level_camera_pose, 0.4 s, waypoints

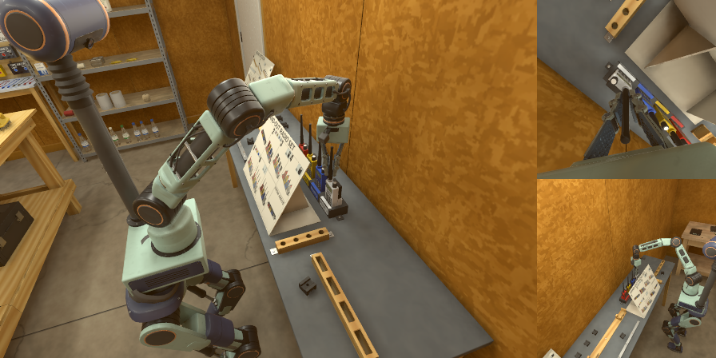R 162 574 774, 0 100 1, -97 0 25, 13. Base. Camera 1590, -5 61 79, 100 9 0
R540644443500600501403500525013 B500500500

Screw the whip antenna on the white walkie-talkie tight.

R540644443499600500403499526025
